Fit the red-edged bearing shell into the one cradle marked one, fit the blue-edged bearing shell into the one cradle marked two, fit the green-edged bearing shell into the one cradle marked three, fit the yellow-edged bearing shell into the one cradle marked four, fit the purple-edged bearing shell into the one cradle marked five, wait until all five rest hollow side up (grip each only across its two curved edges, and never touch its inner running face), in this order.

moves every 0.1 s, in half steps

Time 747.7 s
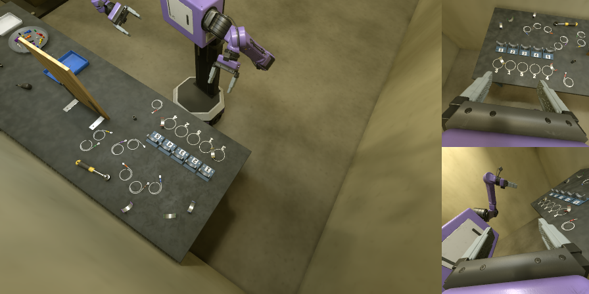C567 R405703499582511444446542427094e361669608 L514700408470575441416509554094e578720473

L500500500500500500460
L490506492
L474518480500498500500
L451532464502492500500
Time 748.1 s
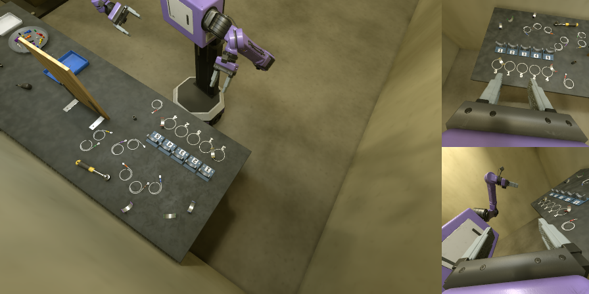C567 R405703499582511444446542427094e361669608 L513702406470575441416509554054e578720472

L432546449506486499500
L419554441506482499500
L411560440506480499500
L405562445506480501500
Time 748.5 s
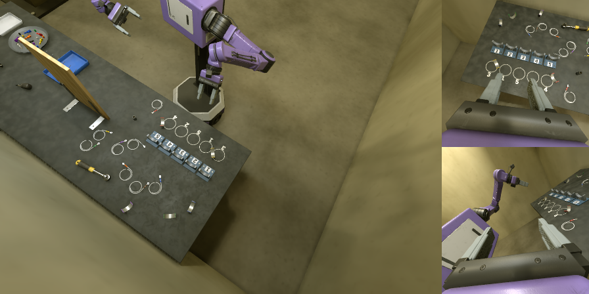C567 R405703499582511444446542427094e361669608 L498711396477578442411508545054e575712462

L403564454506478501500
L400566464506478501500
L397568477506478501500
L395570494509480503500
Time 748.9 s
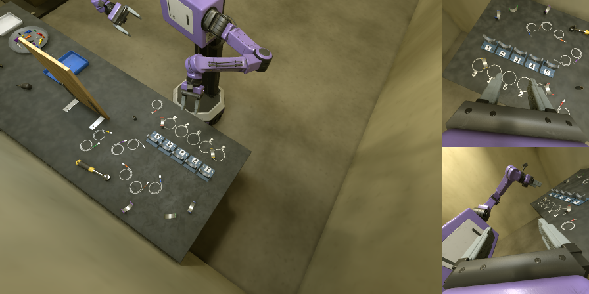C567 R405703499582511444446542427094e361669608 L478725388487581443405506530054e565696449

L394570508509480503500
L397568528507480503500
L401564548507478503500
L405564563507478503500
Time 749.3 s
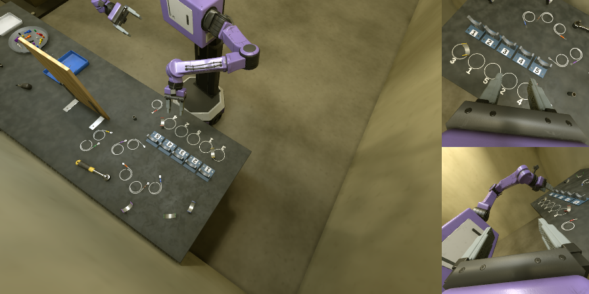C567 R405703499582511444446542427094e361669608 L459738393494584446401503517054e547682438

L411564572509478503500e395480465
L415568574509480503500e393498470
L419576569509480505500e392510476
L430584555507480505500
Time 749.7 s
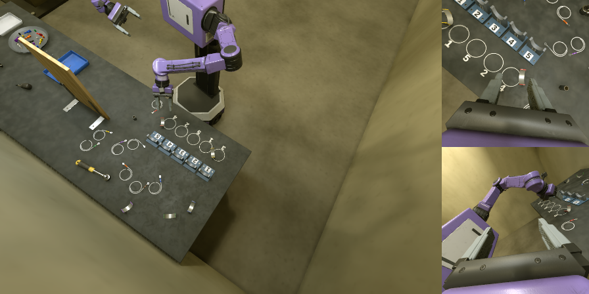C567 R405703499582511444446542427094e361669608 L443751406500586450400501503054e526680432

L443592536507484505500
L462584517505488503500
L480566501
L493540495
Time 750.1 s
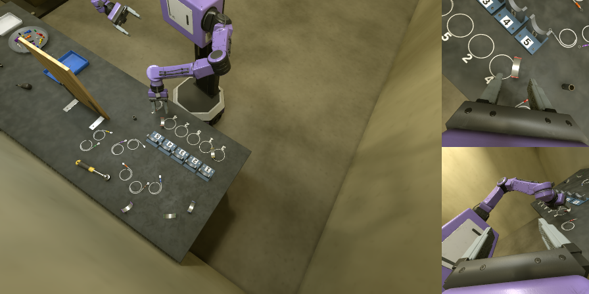C567 R405703499582511444446542427094e361669608 L437765409502587452400500496054e513685430

L499520496
hold
hold
hold
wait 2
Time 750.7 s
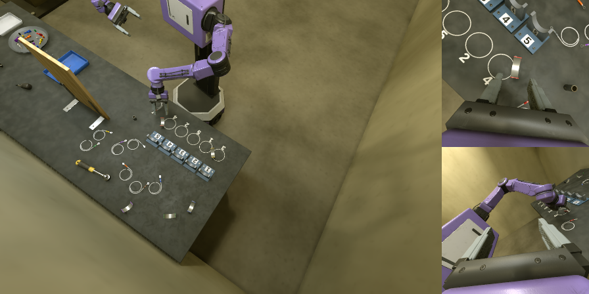C567 R405703499582511444446542427094e361669608 L437767408502588452400500496054e513687430

L503514491
L503528483500500500488
L502540477
L502542475500500500491
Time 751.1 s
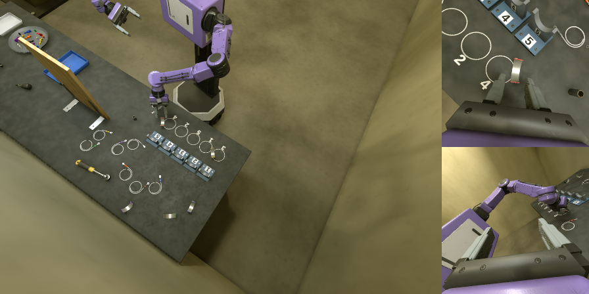C567 R405703499582511444446542427094e361669608 L437773405502588452400500496033e513689430

L501538480
L501528484
L501516492
hold
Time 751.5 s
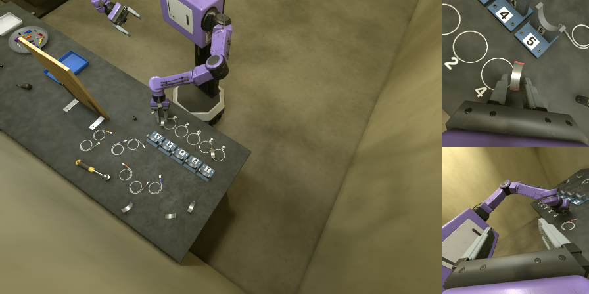C567 R405703499582511444446542427094e361669608 L437777403502588452400500496033e511692430

hold
L500500500500500500480
hold
hold
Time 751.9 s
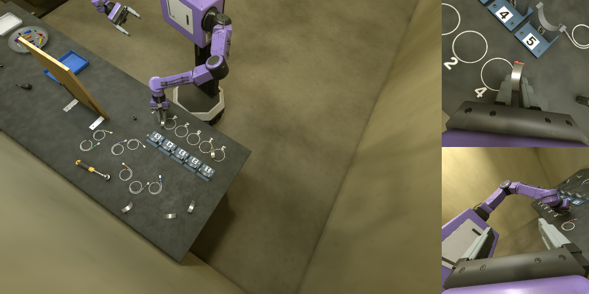C567 R405703499582511444446542427094e361669608 L437778402502588452400500496019e511692430

hold
hold
L500500500500500500492
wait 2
L498478502
L495452505500502500500
L482424513500512500500
L466412526500522500500
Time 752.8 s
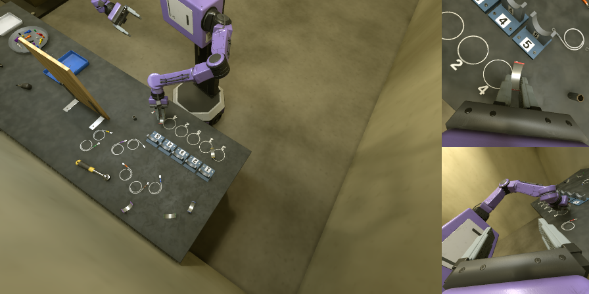C567 R405703499582511444446542427094e361669608 L437772403501588452400500497019e513689430

L444414542500532500500
L428424555498538500500
L418440563498542500500
L412452568498542500500
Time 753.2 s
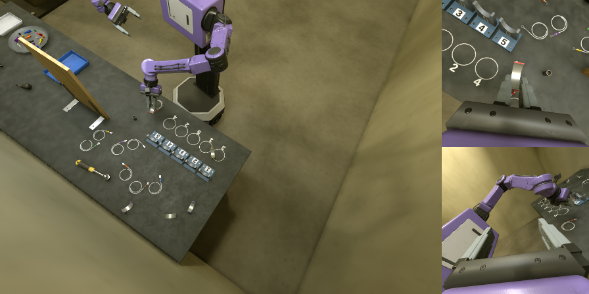C567 R405703499582511444446542427094e361669608 L424756413489587452402500521019e509682431

L414466568498540500500
L420474565500536500500
L436482552500526502500
L454488536
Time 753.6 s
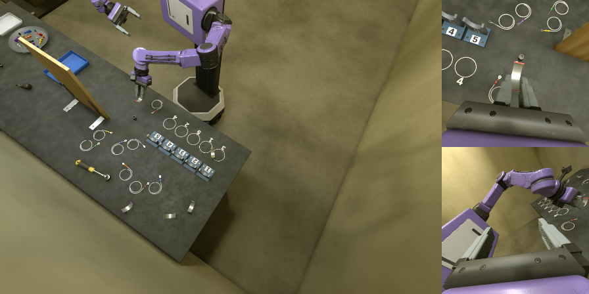C567 R405703499582511444446542427094e361669608 L409750425479587455410500543019e500679434

L477494518
L491498508
hold
hold
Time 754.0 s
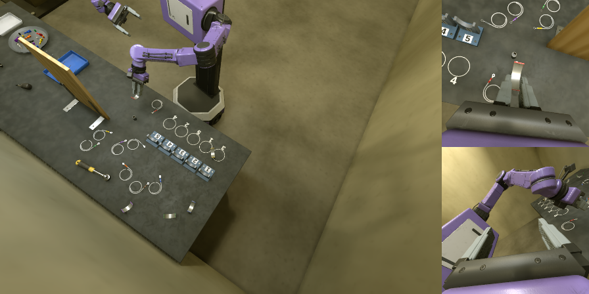C567 R405703499582511444446542427094e361669608 L406750427478587456411500545019e497679434

hold
hold
B500500504
B500500511
B500500519
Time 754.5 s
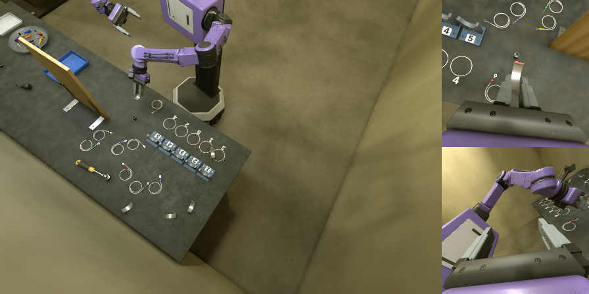C567 R406703498584511446447542426094e361669607 L408750426479587455410500543019e499679434

B500500527
L502500498 B500500534
B500500541
R502500500 L504500499 B500500548
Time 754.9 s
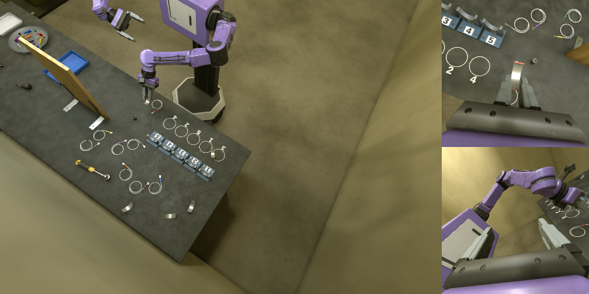C567 R413703490589511456455542421094e356669595 L423750418484587453405500533019e511679437

B500500554
B500500560
L502498498 B500500565
R502500500 B500500570
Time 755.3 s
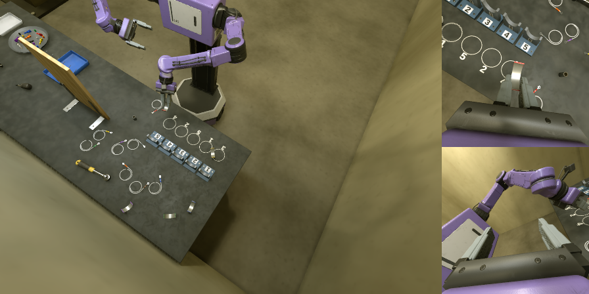C567 R427703478596511473471542414094e351669572 L450750410492587451401500515019e532679444

B500500573
B500500577
R502498500 B500500580
B500500582
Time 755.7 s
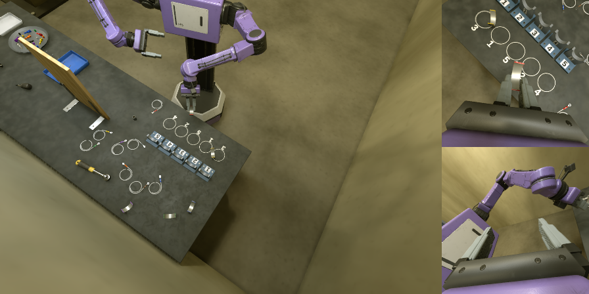C567 R447703467599511496492542410094e351669542 L485749406504587451400500491019e556679458

L502500502 B500500583
B500500584
B500500584
B500500583
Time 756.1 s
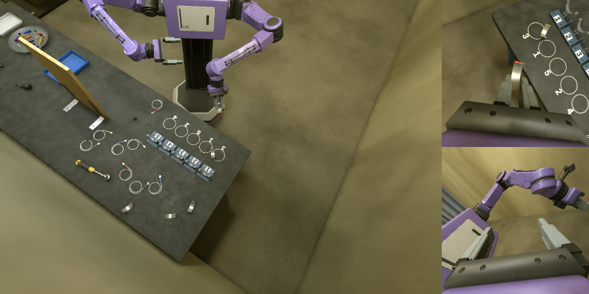C567 R467703462598511518512542410094e359669509 L518750411515587453405500469019e578679480

B500500581
B500500578
B500500575
B500500572
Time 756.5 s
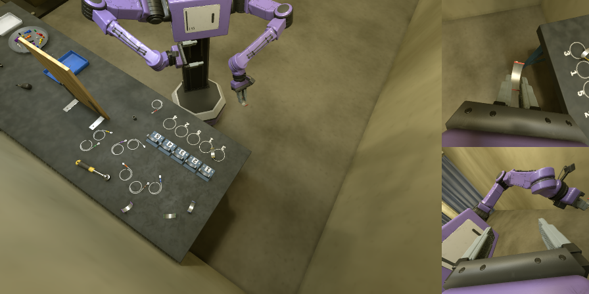C567 R492703462590511543535542416094e373669482 L555750426527587458416499445019e593679506

L498498500 B500500568
B500500562
R498500500 B500500557
B500500551
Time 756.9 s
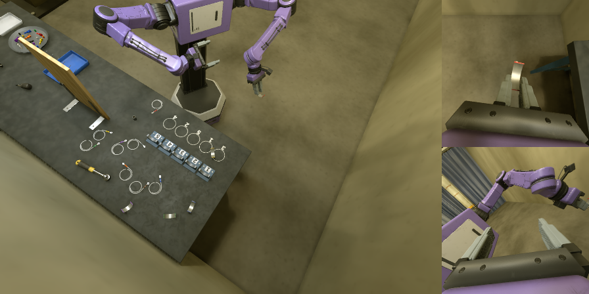C567 R509703465580511559550542424094e390669463 L577749442534587464428499431019e601679528

B500500544
L498500498 B500500537
B500500530
B500500523
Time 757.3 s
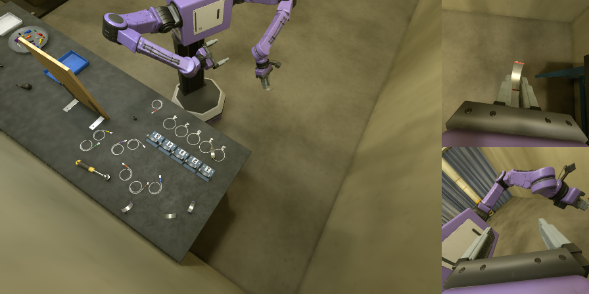C567 R519703469573511567558542430094e401669453 L589750452538587468435499424019e603679542

R498500498 B500500515
L498500498 B500500507
B503500501
B509500499
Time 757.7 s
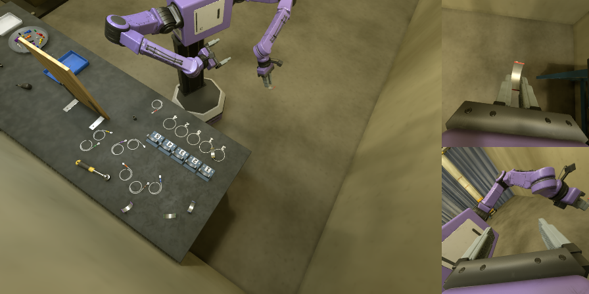C567 R520703469572511568559542431094e404669450 L591749454538587468437499422019e604679545

B516500499
B524500500
B532500500
B539500500
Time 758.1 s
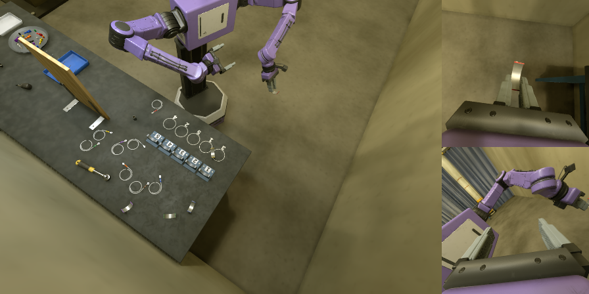C567 R527703460572511568559542431094e410669442 L598749444538587468437499422019e609679537

B545500500
B551500500
B557500500
B562500500
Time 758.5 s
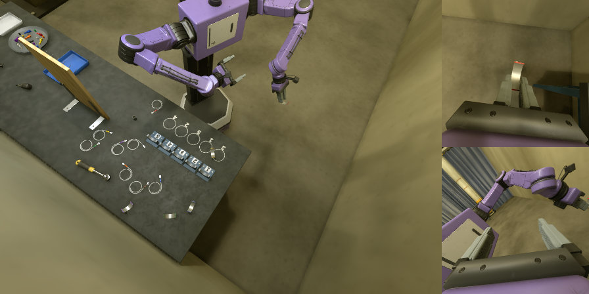C567 R541703441572511568559542431094e423669425 L611749426538587468437500422019e622679519

B565500500
B568500500
B570500500
B571500500
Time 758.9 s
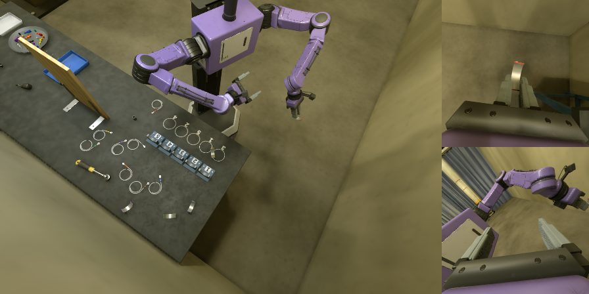C567 R558703417572511568559542431094e440669401 L629750401538587468437500422019e639679495

R500500500 B571500500
B571500500
B569500500
B567500500
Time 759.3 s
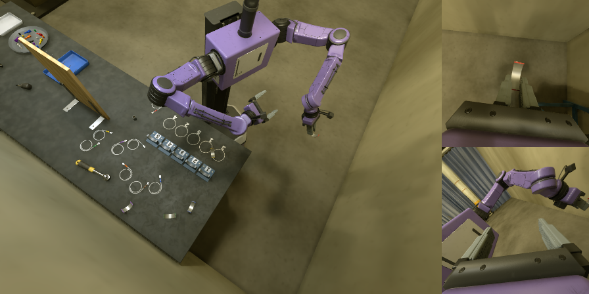C567 R576703392572511568559542431094e458669376 L647750377538587469437500422019e657679471

B564500500
B560500500
B554500501
B549500501
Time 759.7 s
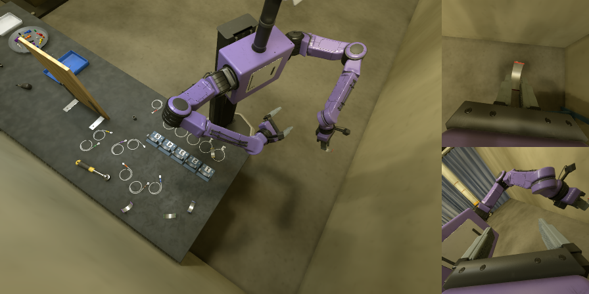C567 R591704371572511568559542431094e473669355 L662750356538587469437500422019e673679449

B543500500
B536500500
B529500500
B522500500
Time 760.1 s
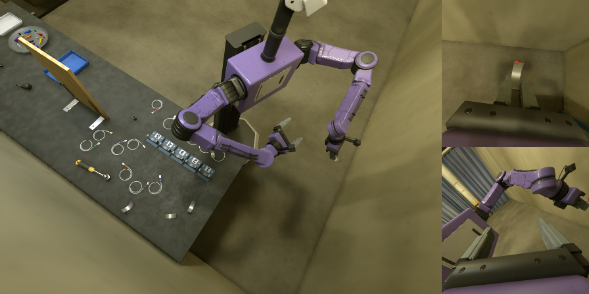C567 R600704359572511569559542431094e483669342 L670750344538587469437500422019e682679436

B514500500
hold
B501500497
B499500491
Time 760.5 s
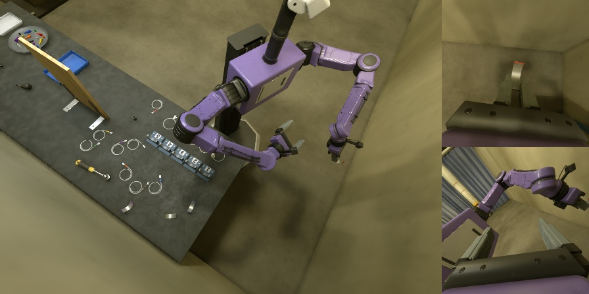C567 R601703358572511568559542431094e485669339 L671750342538587468437499423019e684679433

B499500484
B500500477
B500500470
R498500498 L498500498 B500500463
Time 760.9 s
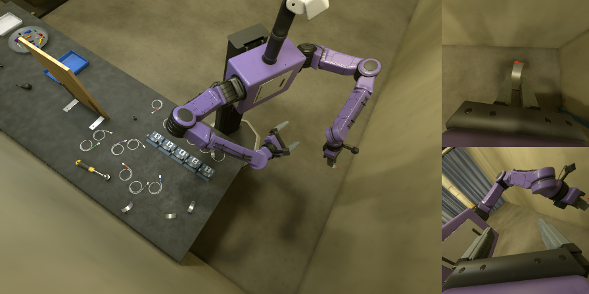C567 R594703355577511562553542427094e478669344 L663750334535587466431500428019e683679425

B500500458
B500500452
B500500447
B500500441
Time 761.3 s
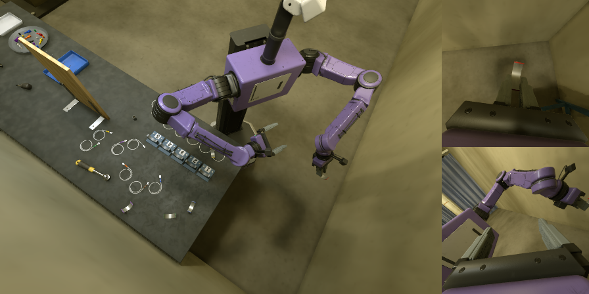C567 R580703351586511550542542419094e464669357 L645750320530587461421500439019e679679408

B500500437
L498498498500502498500 B500500432
B500500428
R498500500 B500500424
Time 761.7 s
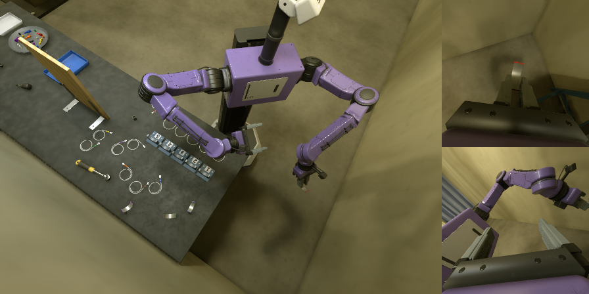C567 R560703349594511531524542412094e449669379 L617750305521587455409500457019e669679385

B500500422
B500500420
B500500418
B500500416
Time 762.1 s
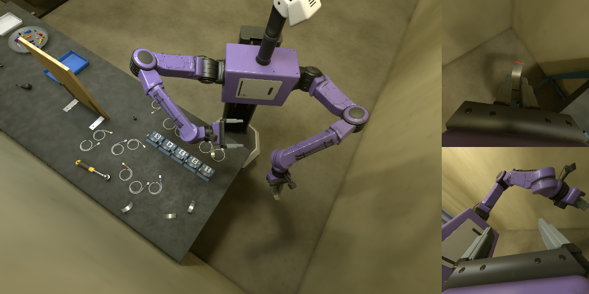C567 R537703352599511507502542409094e436669408 L582750296510587451402500481019e652679361

B500500415
B500500415
B500500415
B500500416
